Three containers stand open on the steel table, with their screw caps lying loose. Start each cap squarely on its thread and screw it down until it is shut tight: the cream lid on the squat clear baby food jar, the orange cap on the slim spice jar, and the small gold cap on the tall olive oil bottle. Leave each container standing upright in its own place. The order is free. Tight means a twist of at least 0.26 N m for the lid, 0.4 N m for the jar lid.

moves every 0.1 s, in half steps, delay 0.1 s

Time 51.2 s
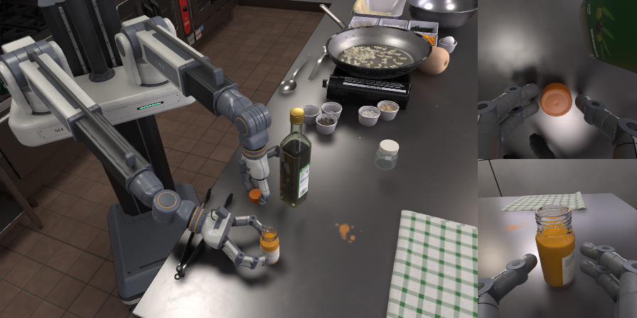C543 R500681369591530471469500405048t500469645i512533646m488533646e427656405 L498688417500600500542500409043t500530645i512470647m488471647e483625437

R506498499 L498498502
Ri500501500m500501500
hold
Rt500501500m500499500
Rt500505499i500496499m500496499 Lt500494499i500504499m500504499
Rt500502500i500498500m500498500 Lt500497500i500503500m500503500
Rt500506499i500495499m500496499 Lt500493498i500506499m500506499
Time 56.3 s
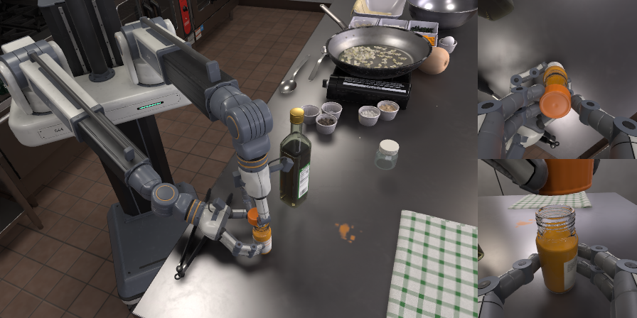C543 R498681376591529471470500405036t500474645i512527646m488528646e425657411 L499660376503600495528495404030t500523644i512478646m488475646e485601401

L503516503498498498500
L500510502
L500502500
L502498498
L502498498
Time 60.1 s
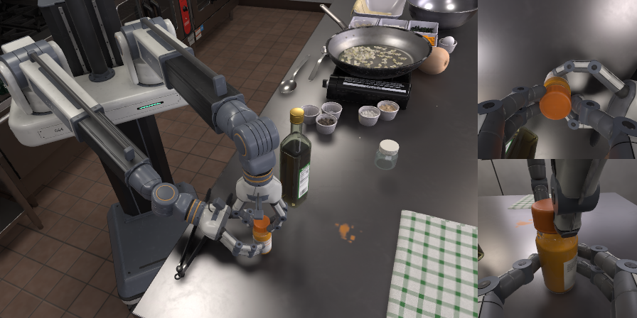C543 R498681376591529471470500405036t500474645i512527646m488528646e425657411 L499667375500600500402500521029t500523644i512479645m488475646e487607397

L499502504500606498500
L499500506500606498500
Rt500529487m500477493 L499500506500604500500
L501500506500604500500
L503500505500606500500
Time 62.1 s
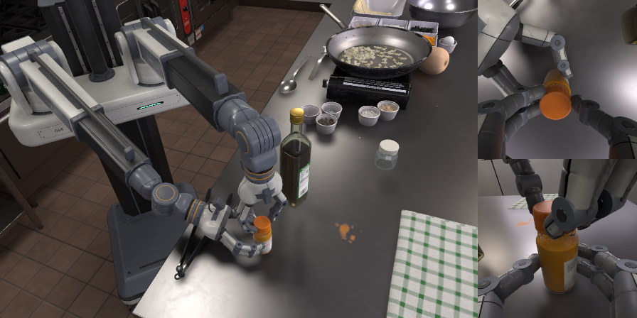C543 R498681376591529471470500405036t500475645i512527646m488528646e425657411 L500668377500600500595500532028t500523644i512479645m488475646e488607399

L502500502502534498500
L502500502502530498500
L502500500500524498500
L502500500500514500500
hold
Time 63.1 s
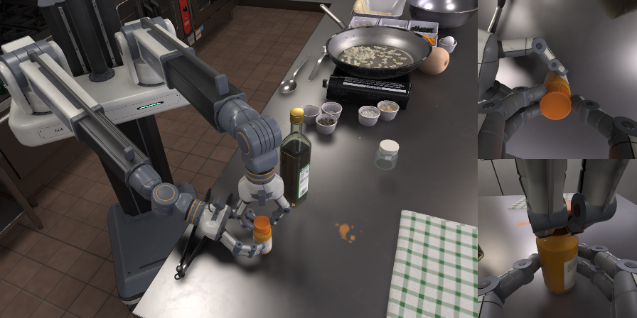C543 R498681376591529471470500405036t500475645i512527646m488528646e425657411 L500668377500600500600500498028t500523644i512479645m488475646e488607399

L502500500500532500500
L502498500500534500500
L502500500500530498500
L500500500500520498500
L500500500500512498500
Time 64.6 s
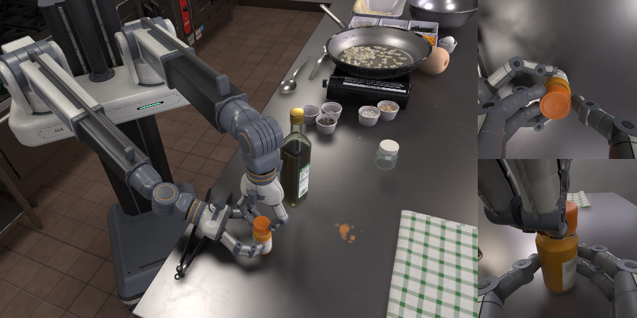C543 R498681376591529470469500405036t500474645i512526646m488527646e425657411 L501668376500600500581500442029t500523644i512479645m488475646e488607398

hold
hold
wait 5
Lt500477490i500515495m500521492
Lt500481493i500512497m500518494
Lt500486495i500508498m500513496
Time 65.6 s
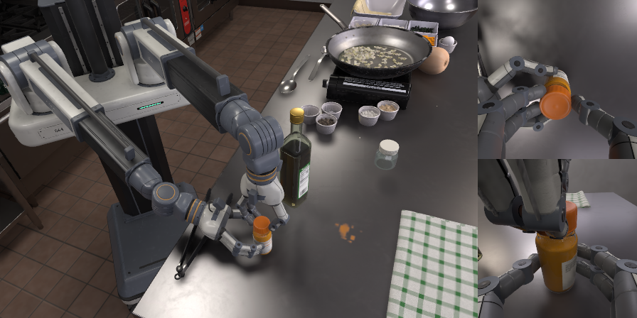C543 R498681376591529470469500405036t500474645i512526646m488527646e425656411 L501668376499600500583501445029t500523645i512479645m488475646e489607398

Lt500495499i500503499m500505499
L498498500t500501500i500499500m500499500
Lt500502500i500498500m500498500
L498496502t500502500i500498500m500497500
L498496502
Lt500504500i500496500m500497500
L498488500t500505500i500494500
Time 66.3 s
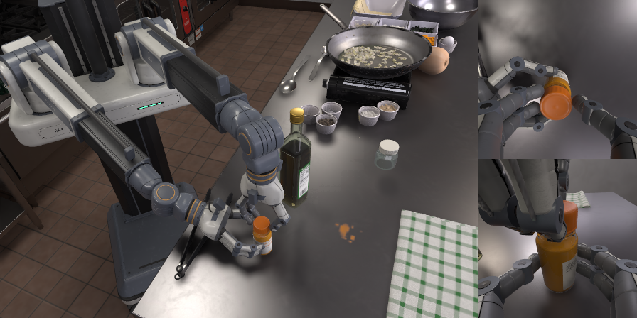C543 R498681376591529470469500405036t500474645i512527646m488527646e425656411 L501668376500600500583501444035t500526645i512476646m488472646e489607398

L498476502t500505501i500494501m500498501
R502494500 L502456508t500505501i500494501m500497501
R505492495 L505436513500498498500t500504500m500497500
R509492484500498500500 L508416519500496500500i500497500
R513494475 L511404524500496500500
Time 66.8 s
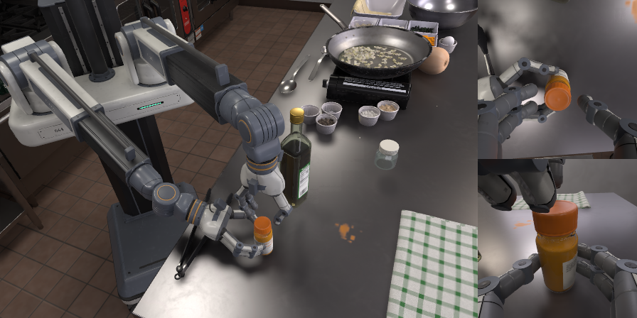C543 R499681375591529470469500405036t500474645i512527646m488527646e426656410 L502659378500600500583500445048t500533646i512468647m488468647e489600399

R515498474500498500500 L515396530500494500500m500499500
R512500479 L518394533502494500500
R505500487500498500500 L517400531502496500500
R501500496 L512414526500496500500
R498500500 L508438519
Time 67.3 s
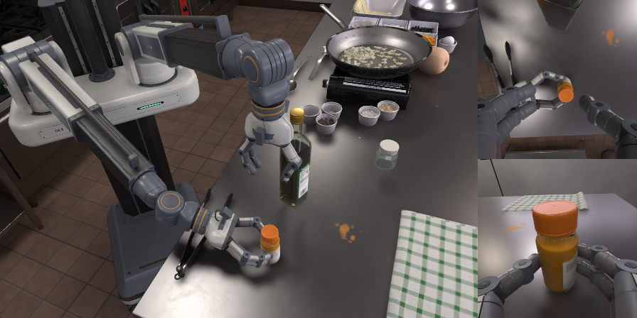C543 R502681369591530472471500404036t500474645i512527646m488527646e429656403 L506633385500600501586500449051t500535645i512467646m488467646e493578405

L505462513500498500500
L501480506
L498492502
hold
hold
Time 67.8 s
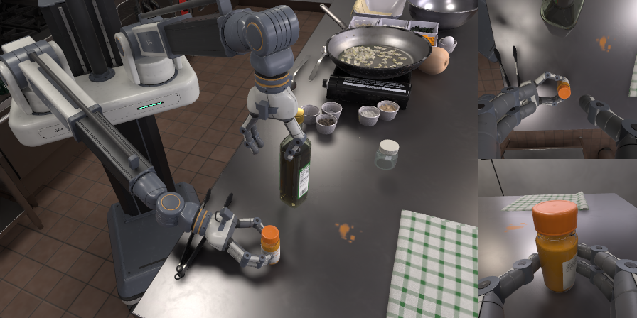C543 R502681369591530472471500404036t500474645i512527646m488527646e429657403 L508624387500600500587500450051t500535645i512467646m488467646e494570407

hold
hold
L496498501
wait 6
Rt500527488i500481495m500480495
Rt500524490i500484496m500483496
Rt500517494i500488498m500487498
Rt500506499i500495499m500495499
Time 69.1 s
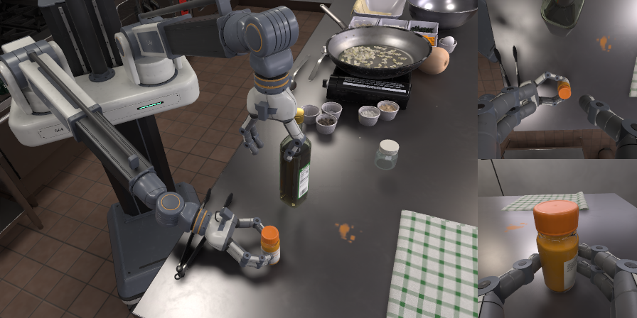C543 R502681369591530472471500404036t500475644i512527646m488528647e429657403 L507624387500600500587500450051t500535645i512467646m488467646e494570407

Rt500499500i500500499m500500499
Rt500498500i500501499m500501499
Rt500497500i500502500m500502500
Ri500501500m500501500
Rt500495500i500503500m500503500
R495494503t500495500i500503500
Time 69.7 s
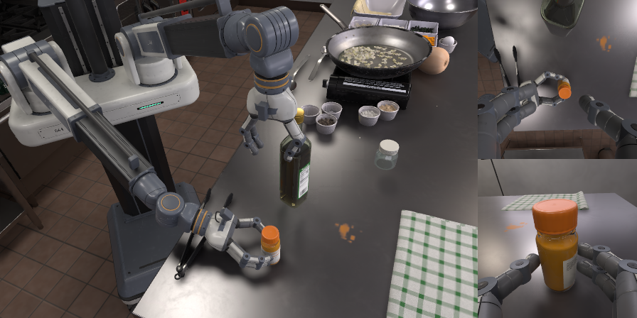C543 R502681369591530472471500404042t500471645i512530646m488530646e429657403 L507624387500600501587500450051t500535645i512467646m488467646e494570407

R489492505t500495500i500504500m500503500
R481488506t500495500i500505500m500504500
R472486510t500495500m500504500
R462480513t500495500i500505500m500505500
R453474510500502498500t500496500i500504500m500504500
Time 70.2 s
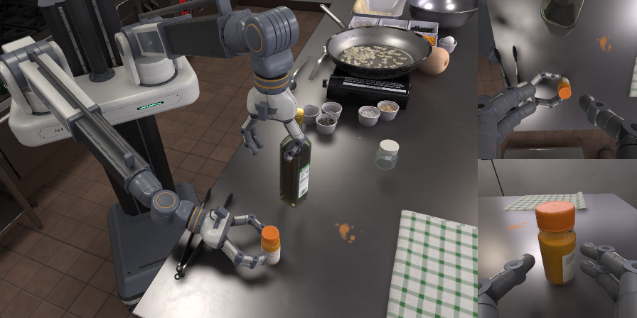C543 R498680370591530472471500404055t500464645i512535646m488535646e426655405 L507624387500600501587500450051t500535645i512467646m488467646e494570407

R446464504500504498500t500496500i500504500m500504500
R440456497500506500500t500498500
R439452491500506500500t500499500
R442454488500506500500t500499500
R456462487500506500500t500499500
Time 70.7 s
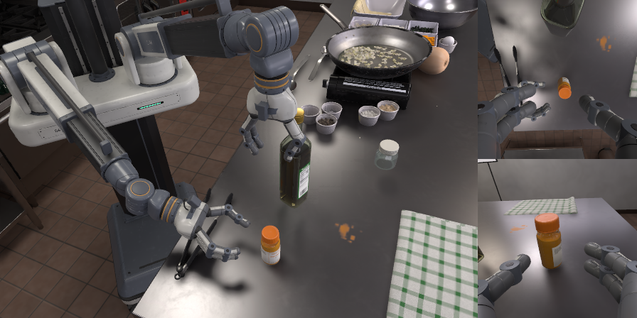C543 R484671370590529469467500406064t500459645i512540646m488540646e413648408 L507624387500600501587500450051t500535645i512467646m488467646e494570407

R472474492500504500500t500499500
R487486497t500500501
R496494501
hold
hold
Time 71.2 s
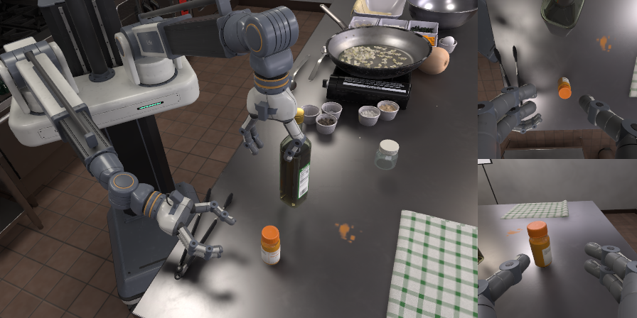C543 R477665368589529466464500407065t500458645i512540646m488540646e408643408 L507624387500600501587500450051t500535645i512467646m488467646e494570407

hold
hold
hold
hold
hold
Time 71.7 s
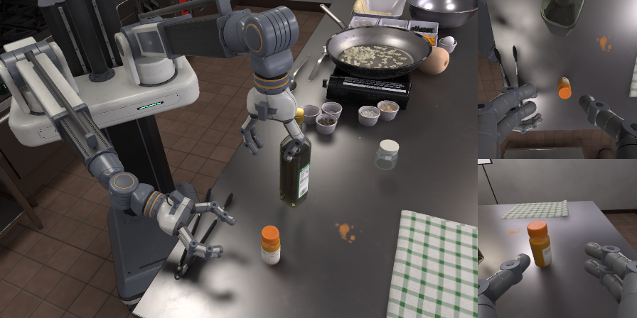C543 R477666368589529466464500407065t500459646i512540646m488540646e408643408 L507624387500600501587500450051t500535645i512467646m488467646e494570407

hold
hold
hold
hold
hold
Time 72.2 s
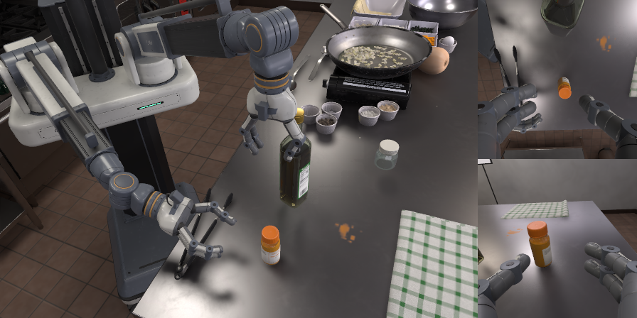C543 R477666368589529466464500407065t500459646i512540646m488540646e408643408 L507624387500600501587500450051t500535645i512467646m488467646e494570407

done
